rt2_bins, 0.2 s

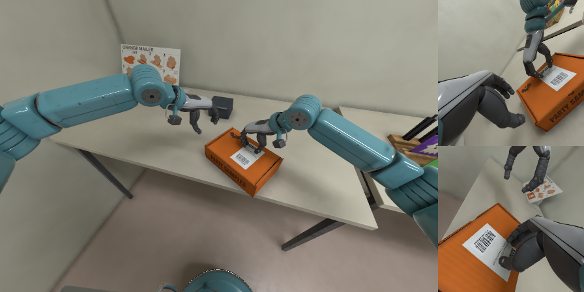R 558 -81 101, -1 1 -100, 65 76 0, 35, tips 15 23 124, 21 72 125, 4 73 125. L 573 83 181, 12 -13 -98, -69 70 -18, 50, tips 15 -15 124, 21 -79 125, 4 -80 125. Base. Head 5 47. Camera 181 7 501, 68 6 -73, 9 -100 0

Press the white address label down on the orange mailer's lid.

0 124 132 125 126 126 128 156 128 128 128 128 128 128 128 128 128 140 143 134 128 128 128 97 128 132 128 128 125 128 128 125 128 128 128 128 128 128
